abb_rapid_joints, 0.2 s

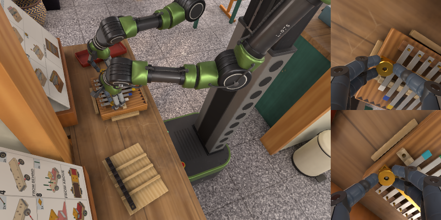R joints -12 4 88 -31 -67 -127, 537 -179 87, -2 0 -100, -81 58 2, 19, tips 0 -19 145, 12 18 146, -12 17 146. L joints -19 11 80 31 -65 127, 535 8 88, -1 1 -100, 41 -91 -1, 19, tips 0 19 145, 12 -16 146, -12 -18 146. Torso joints 814. Base. Camera 618 556 808, -30 -51 -81, -92 36 12
T_ROB_R: MoveAbsJ [-11.7,4.3,88.2,-30.7,-67.0,-126.9], vmax, fine, tool0;
T_ROB_R: g_MoveTo 19.0;
T_ROB_R: Set_thumb [0.0,-19.0,144.6];
T_ROB_R: Set_index [11.5,17.5,145.8];
T_ROB_R: Set_middle [-11.5,16.7,145.8];
T_ROB_L: MoveAbsJ [-19.3,11.0,79.9,30.8,-65.0,126.8], vmax, fine, tool0;
T_ROB_L: g_MoveTo 18.7;
T_ROB_L: Set_thumb [0.0,18.5,145.1];
T_ROB_L: Set_index [11.5,-16.4,145.9];
T_ROB_L: Set_middle [-11.5,-18.0,146.2];
Set_torso [814.3];
Set_base [0.0,0.0,0.0];

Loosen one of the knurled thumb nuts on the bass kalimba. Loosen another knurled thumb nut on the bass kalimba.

T_ROB_R: MoveAbsJ [-7.9,1.3,91.8,-13.6,-55.1,-158.3], vmax, fine, tool0;
T_ROB_R: g_MoveTo 4.0;
T_ROB_R: Set_thumb [0.0,-7.4,140.7];
T_ROB_R: Set_index [11.5,9.9,143.0];
T_ROB_R: Set_middle [-11.5,9.2,143.0];
T_ROB_L: MoveAbsJ [-22.8,8.0,83.6,13.3,-53.5,159.2], vmax, fine, tool0;
T_ROB_L: g_MoveTo 3.9;
T_ROB_L: Set_thumb [0.0,6.5,141.0];
T_ROB_L: Set_index [11.5,-8.2,143.1];
T_ROB_L: Set_middle [-11.5,-7.6,142.5];
Set_base [-0.1,0.0,0.0];
